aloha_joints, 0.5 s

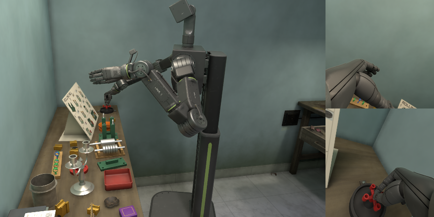R joints 49 55 -73 82 29 -44 83, 594 -357 62, 14 15 -98, 87 -49 5, 0, tips 13 34 104, 14 43 105, 5 37 54, -9 35 49, -18 34 44. L joints -19 50 54 138 71 -60 85, 420 361 443, 63 -71 -31, -75 -67 1, 81, tips 13 10 103, 18 -89 104, 3 -89 105, -11 -90 102, -24 -88 86. Torso joints 800. Base. Camera 106 1462 689, 4 -94 -33, -100 -6 5
[-0.338, 0.865, 0.940, 2.406, 1.242, -1.052, 1.491, 1.00, 0.013, 0.010, 0.103, 0.018, -0.089, 0.104, 0.003, -0.089, 0.105, -0.011, -0.090, 0.102, -0.024, -0.088, 0.086, 0.850, 0.960, -1.269, 1.430, 0.511, -0.776, 1.449, 0.00, 0.013, 0.034, 0.104, 0.014, 0.043, 0.105, 0.005, 0.037, 0.054, -0.009, 0.035, 0.049, -0.018, 0.034, 0.044, 0.800, 0.000, 0.000, 0.000]

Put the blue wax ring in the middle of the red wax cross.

[-0.337, 0.867, 0.942, 2.407, 1.243, -1.055, 1.494, 1.00, 0.013, 0.010, 0.103, 0.018, -0.089, 0.104, 0.003, -0.089, 0.105, -0.011, -0.090, 0.102, -0.024, -0.088, 0.086, 0.901, 0.918, -1.295, 1.684, 0.310, -0.965, 1.451, 0.22, 0.013, 0.019, 0.104, 0.012, 0.060, 0.105, 0.005, 0.036, 0.062, -0.008, 0.034, 0.055, -0.018, 0.033, 0.048, 0.800, 0.000, 0.000, 0.000]
